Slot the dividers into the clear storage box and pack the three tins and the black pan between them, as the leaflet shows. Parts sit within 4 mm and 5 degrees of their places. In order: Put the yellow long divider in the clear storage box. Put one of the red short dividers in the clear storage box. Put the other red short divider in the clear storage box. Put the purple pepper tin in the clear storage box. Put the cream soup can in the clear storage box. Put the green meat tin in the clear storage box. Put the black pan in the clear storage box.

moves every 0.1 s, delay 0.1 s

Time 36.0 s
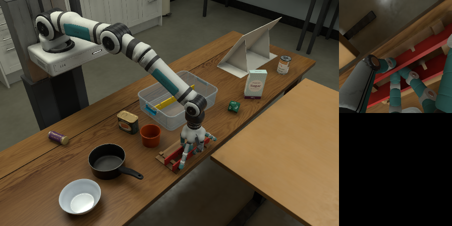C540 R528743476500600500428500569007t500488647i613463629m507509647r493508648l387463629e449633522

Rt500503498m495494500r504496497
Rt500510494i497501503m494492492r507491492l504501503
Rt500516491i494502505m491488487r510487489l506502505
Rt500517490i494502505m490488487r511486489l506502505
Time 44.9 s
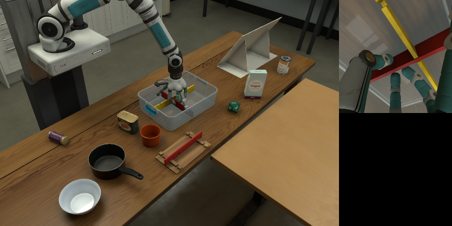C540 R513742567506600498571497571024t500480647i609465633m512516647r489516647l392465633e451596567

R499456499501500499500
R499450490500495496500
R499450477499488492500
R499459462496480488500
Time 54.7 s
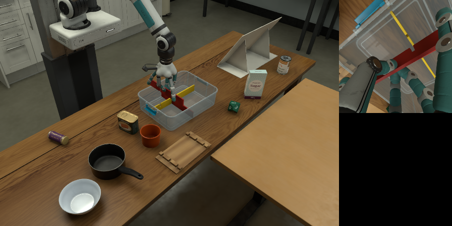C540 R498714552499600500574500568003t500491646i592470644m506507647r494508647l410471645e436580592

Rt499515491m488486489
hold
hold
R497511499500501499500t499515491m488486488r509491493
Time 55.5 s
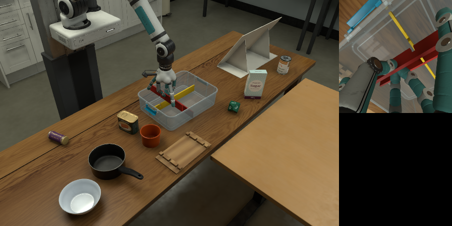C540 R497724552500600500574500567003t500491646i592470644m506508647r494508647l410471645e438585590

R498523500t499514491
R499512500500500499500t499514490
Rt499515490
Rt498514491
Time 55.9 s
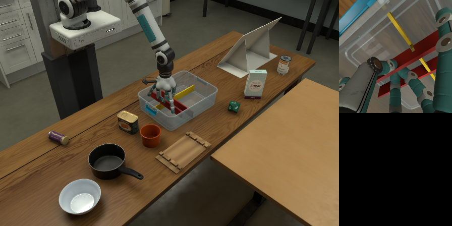C540 R497732552500600500574500567003t500491646i592470644m506508647r494508647l410471645e442591588

Rt498514491
R499500501t498514491
R498504501t498514491
R498508501t498514491
R499510500t498514491r509492493
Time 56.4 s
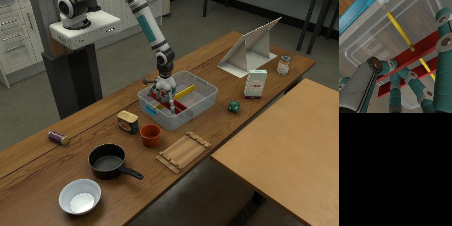C540 R497733552500600500574500567003t500491646i592470644m506508647r494508647l410471645e442591588

R499510500t498514491
R499509500t498514491m488485487
R498510500t498514491
R498510500t498514491
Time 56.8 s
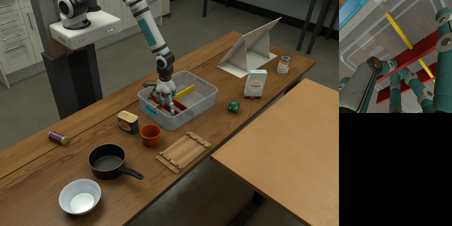C540 R497737552500600500575500567003t500491646i592470644m506508647r494508647l410471645e444594587

R499510500t498514490
R499510500t498514490
R499509500t498514490
R499505500t498514491
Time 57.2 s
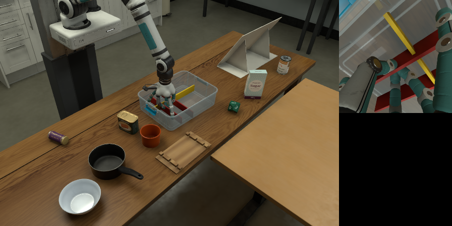C540 R497742552500600500575500567003t500491646i592470644m505507646r494508647l410471645e445598586

Rt498514491
Rt498514492
Rt498515491
Rt498511493m490489491r507494495
Rt500504498m497496498r502498499
Rt500499500m501500500r500501500
hold
Rt500499499m500500499r500501499
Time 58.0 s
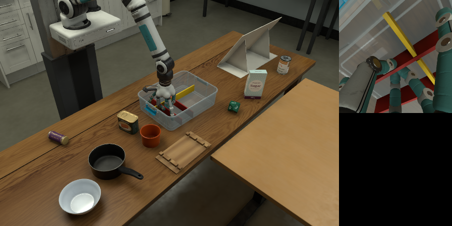C540 R497744552500600500575500567006t500489647i592470644m507508647r493509647l410471645e446599585

Rm500501499r500501499
Rt500497499m501502499r498502499
Rt500493500i507498496m504506500r496505500l492498496
Rt500491500i512496492m505507500r496506500l487496492
Rt500495501i515495489l487496492
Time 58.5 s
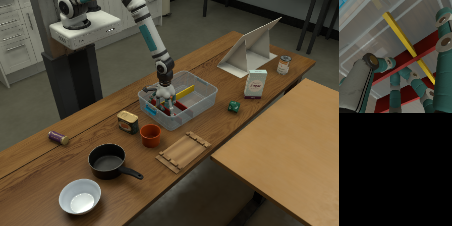C540 R497744552500600500575500567012t500486645i594469643m508511646r491511646l409470644e446599585

R499497500t500499501i513496490m501502500r499502500l487496491
R499486500t500497501i509497493m502503501r498504501l490497492
R499473500t500494500m504505500r496506500l492497493
R498459499500502499500t500490500i502500498m506508500r494508500
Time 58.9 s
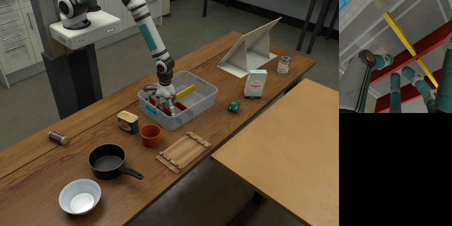C540 R497742552500600500575500567023t500480647i610464632m512516646r488516646l393465634e445597586

R493452498499505499500t500489500i501500499m507509500r493509500l497499497
R480454493498516496500t500489500i502500498m507510500r493509500
R466462488497528493500t500489500i504499497m507510500r493510500l499500499
R457474485497535491500t500489500m507510500r493510500
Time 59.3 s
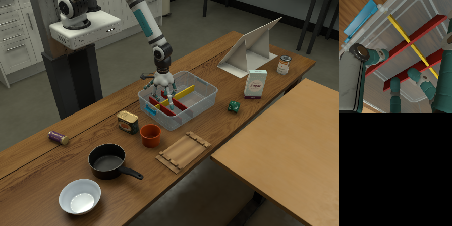C540 R494724551503600498581499558048t500467647i610464632m519525646r481526646l388464630e437583589

R456484485497536491500t500489500i502499498m507510500r493510500
R456490484497537491500t500489500m507510500r493509500
R456493483498537492500t500489500m507509500r493509500
R456495481500537492500t500489500m507509500r493509500
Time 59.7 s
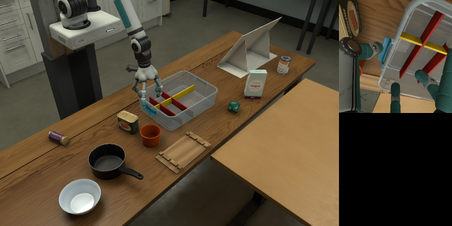C540 R476716544514598489599487509077t500453647i613463629m527537646r473537646l388464629e423571590

R456497480501537493500t500489500m507509500r493510500
R456499479502538494500t500489500m507510500r493510500
R457501478503538495500t500491500m505508500r495508500
R457502477504537495500
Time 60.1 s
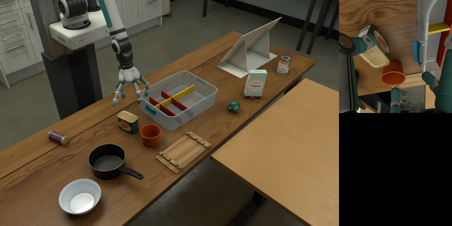C540 R458715535516597482587477456104t500439647i613463629m535548647r464548647l388464629e413567588

R458503477504537495500
R458503478504538495500m501501500r499501500
R458503479504538496500
R457503481503538495500
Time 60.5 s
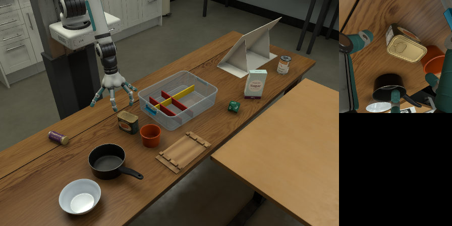C540 R440716525513597480548476416115t500434647i613463629m538553647r462553647l388464629e406567583

R458503482503538495500
R458503484502537495500
R459503485502537495500
R458503487502538494500
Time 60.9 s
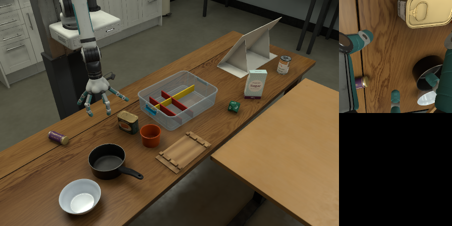C540 R423718517508597479494479402116t500434647i613463629m539553647r461553647l388464629e399568578

R458502488501538494500
R458501490501537494500
R458500491501537494500
R457499491500538494500
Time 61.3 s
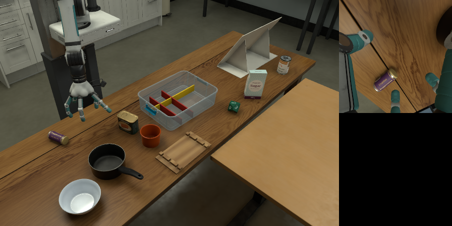C540 R405719512505597478441485421116t500434647i613463629m539553647r461553647l388464629e391569574

R457498491499538494500
R457498492499537494500
R458498492499536494500
R462498493499533494500
